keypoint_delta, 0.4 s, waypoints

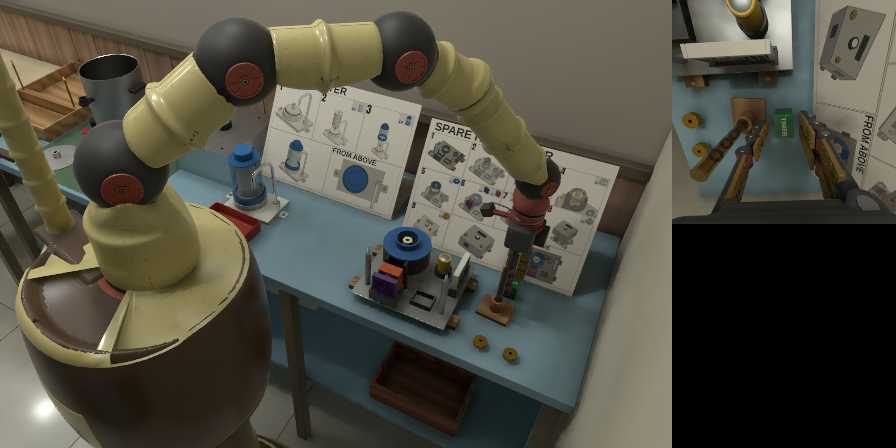R 369 920 836, 1 100 -1, 50 0 87, 49. Base. Camera 969, -1 67 74, 100 2 0

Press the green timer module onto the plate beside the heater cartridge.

R500500500515500527484500473 B500500500
